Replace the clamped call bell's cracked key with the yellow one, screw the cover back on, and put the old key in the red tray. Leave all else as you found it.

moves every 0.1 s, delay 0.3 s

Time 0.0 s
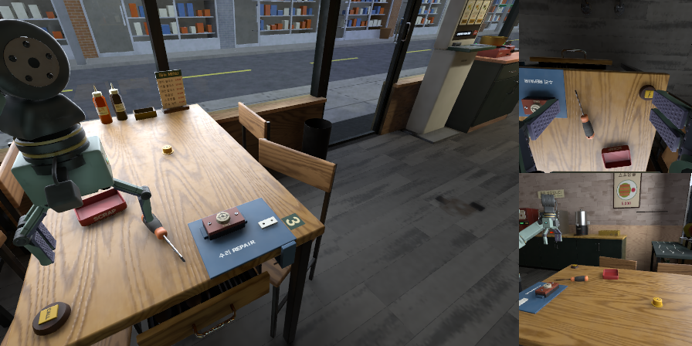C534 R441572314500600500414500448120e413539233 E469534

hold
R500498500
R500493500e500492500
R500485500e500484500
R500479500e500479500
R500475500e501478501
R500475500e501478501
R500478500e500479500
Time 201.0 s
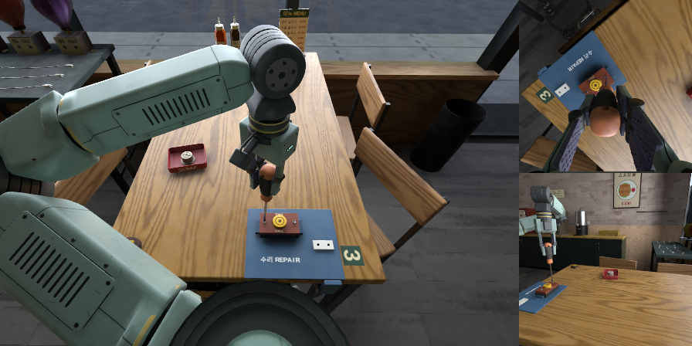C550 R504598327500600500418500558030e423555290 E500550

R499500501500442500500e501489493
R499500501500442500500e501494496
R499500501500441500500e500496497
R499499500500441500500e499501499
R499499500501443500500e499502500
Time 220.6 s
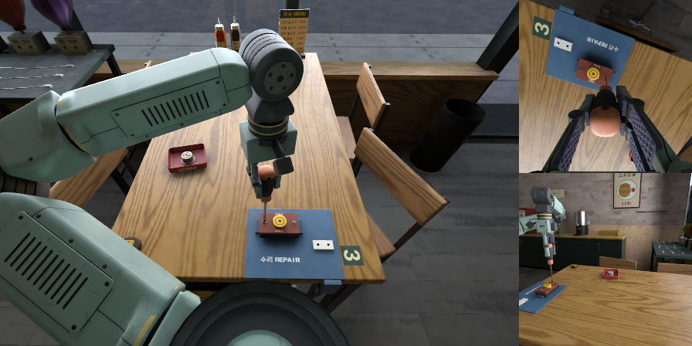C550 R504599327501600500401501487030e423554290 E500550

hold
hold
R500498500500500500500
R501495500500496500500
R503490500500491500500
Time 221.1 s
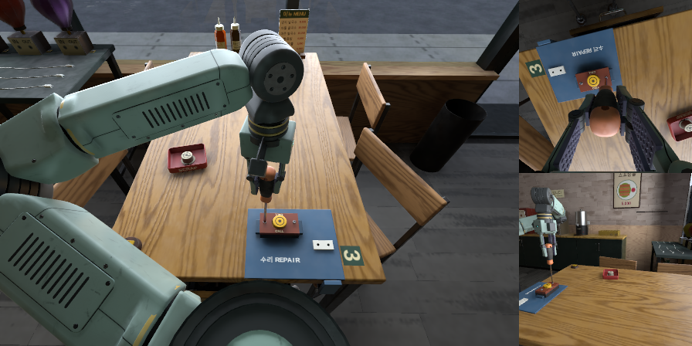C550 R504600327500600500403500523030e423555290 E500550

R505489500500485500500
R507491501500472500500
R509494501500457500500e509468493
R510496501500449500500e509477498
R509498501500446500500e506493505
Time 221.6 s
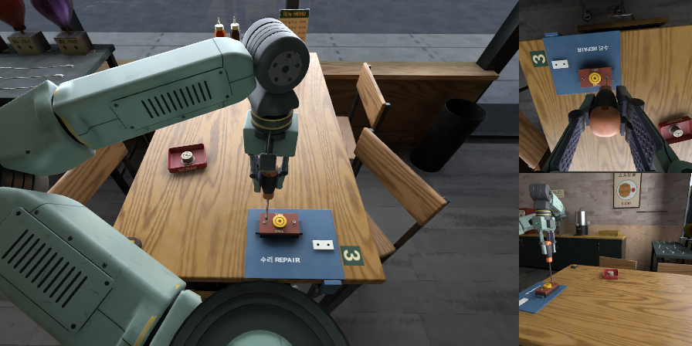C550 R506595327500600500400500497030e425549289 E500550

R508499501500445500500e504499507
R507499500500444500500e504499506
R507498499500445500500e503501506
R506499500500444500500e503502507
R506500500500445500500e503499505
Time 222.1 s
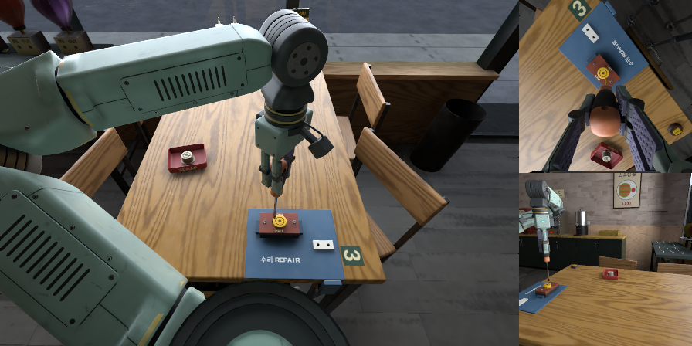C550 R510594327500600500440500420030e428542290 E500550

R507500499500444500500e504498505
R507499499500445500500e504500506
R507499499500445500500e504502507
R508500499500444500500e504500507
R509501499500445500500e505498507
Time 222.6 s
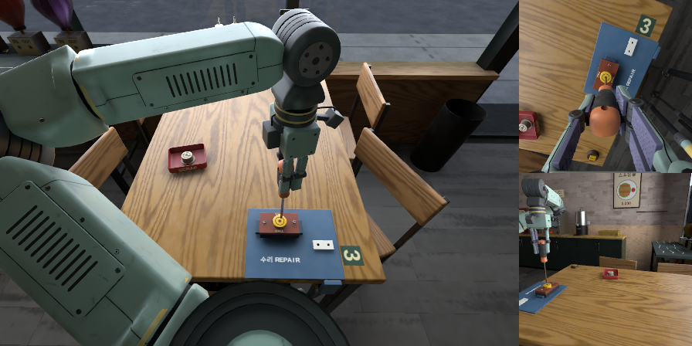C550 R514594327500600500538500408030e430542294 E500550

R510501499500446500500e506500508
R510502499500448500500e507503510
R511505499500457500500e506503510
R509509499500469500500e505504510
R506511499500483500500e503506508
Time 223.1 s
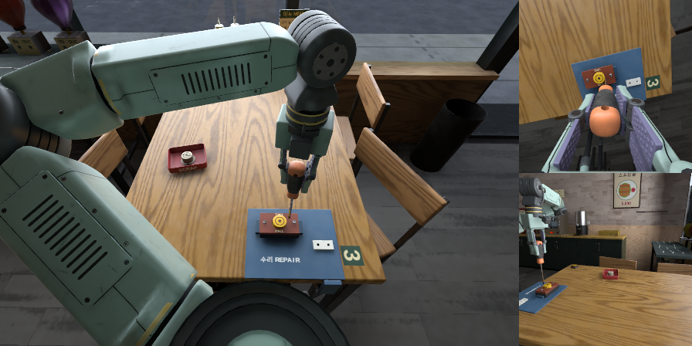C550 R519594327500600500599500486030e433542298 E500550

R502510500500498500500e500508505
R500506501500523500500e499516508
R499503501500545500500e499525512
R499503501500556500500
R499503501500559500500e501517508
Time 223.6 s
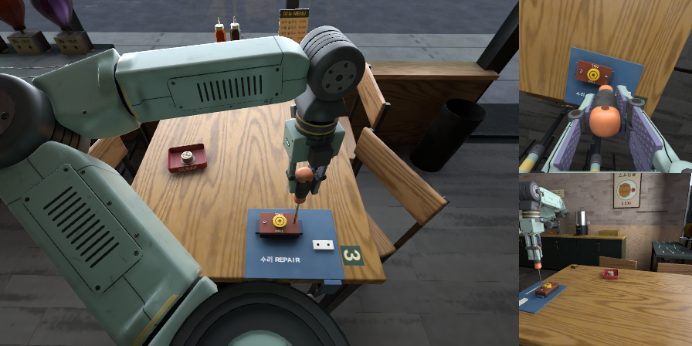C550 R522598326500600500598500519030e435545302 E500550

R500502501500558500500e501508504
R500502501500559500500e500502501
R500502501500558500500e500495498
R500502501500559500500e500500500
R501502501500559500500e501500501
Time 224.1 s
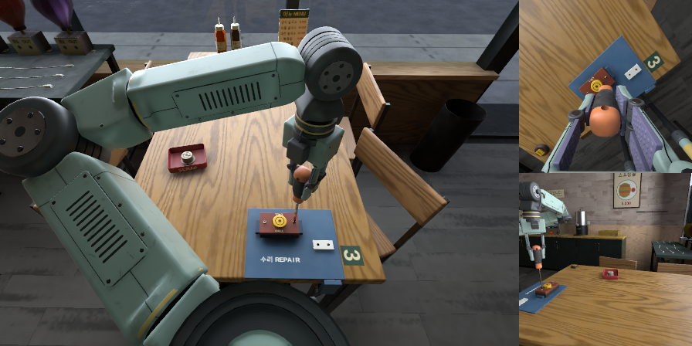C550 R522599327500600500567500425030e435554307 E500550

R501502501500557500500e502501502
R501502500501559500500e501501501
R501502500501558500500e501499500
R501502500500559500500e501503502
R501502500500558500500e501500501
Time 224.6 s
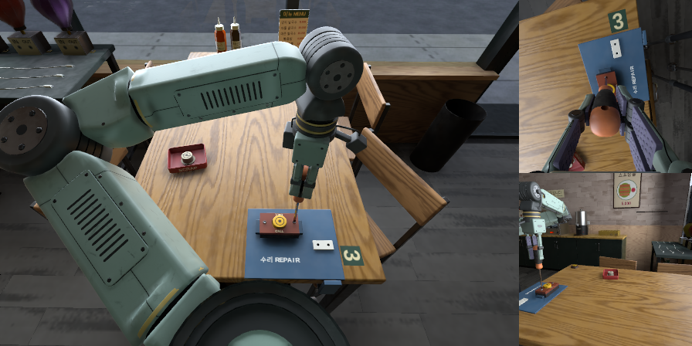C550 R523599327500600500465500406030e436554307 E500550

R501502500500559500500e501502502
R500502499501559500500e500501500
R500502499501559500500e499496497
R500502500500558500500e500501500
R500502500500558500500e500501500
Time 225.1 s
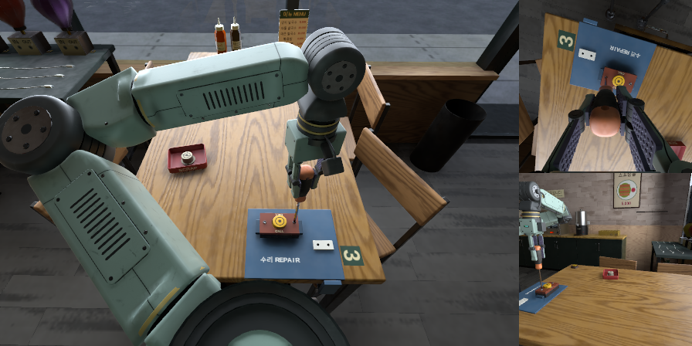C550 R523599327500600500401500487030e436554308 E500550

R500501499500554500500e500505502
R500498499501534500500
R500496500500509500500
R500495501500478499500
R500497501500454500500
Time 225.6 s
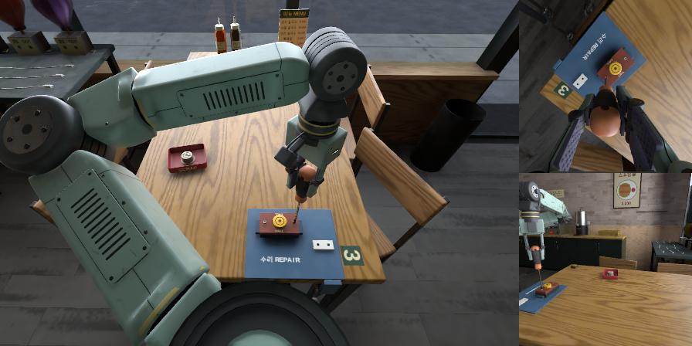C550 R523598326500600500439500579030e437555309 E500550

R499499501500445500500e499477488
R500500501500443500500
R499500501500442500500e499486492
R499500501500441500500e499495496
R499500501500441499500e499499497
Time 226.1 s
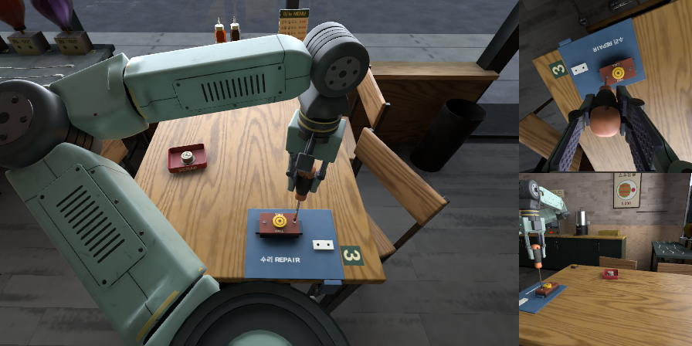C550 R523597327500600500403500525030e436548305 E500550

R499500501500442500500e499499499
R499500500500441500500e500497498
R499500500500443500500e499500499
R499500500500442500500e499504501
R499500500500442500500e499502500
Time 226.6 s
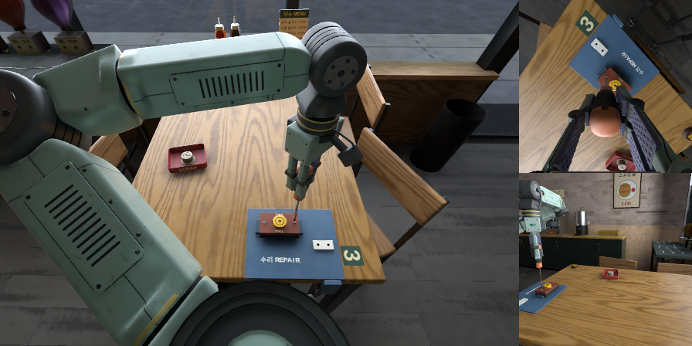C550 R523598327500600500442500419030e436543302 E500550

R499500499500441500500e499499498
R499499499500442500500e499502500
R499499499500442500500e500497498
R500500499500442500500e500497498
R500500499500441500500e500501500
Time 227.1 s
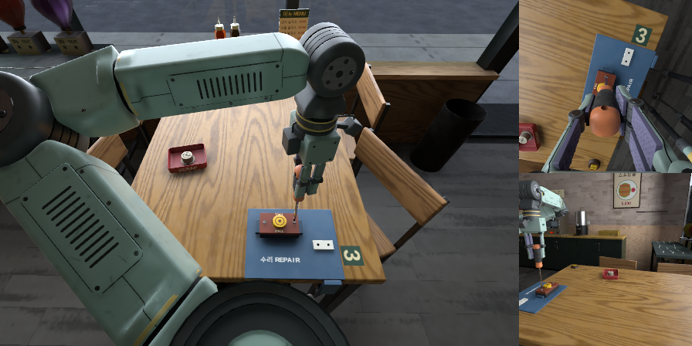C550 R522597327500600500536500407030e436544302 E500550

R500500499500442500500e500501500
R500500499500441500500e500498499
R501500499500443500500e500501501
R501503499500442500500e500503502
R501506499500446500500e500502502
